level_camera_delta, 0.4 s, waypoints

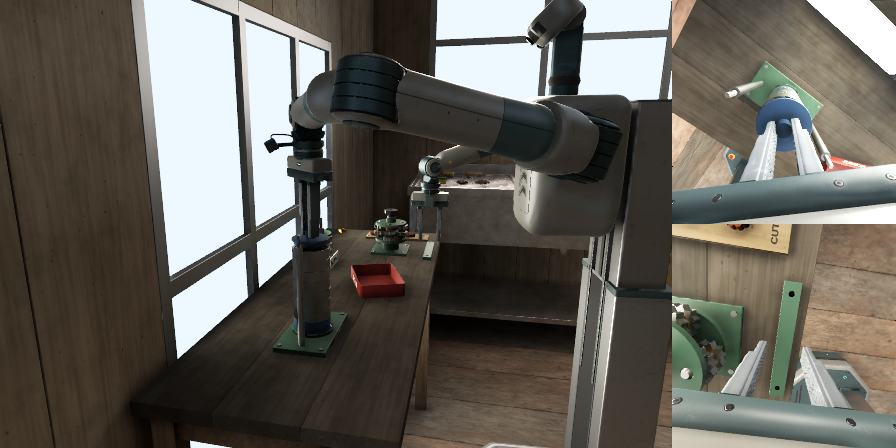R 335 467 1753, 0 100 0, 97 0 -25, 52. L -62 271 1089, 0 100 -1, -51 0 86, 23. Base. Camera 1323, 0 23 97, 100 1 0

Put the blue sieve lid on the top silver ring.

R500500500 L502502500500500500490 B500500500
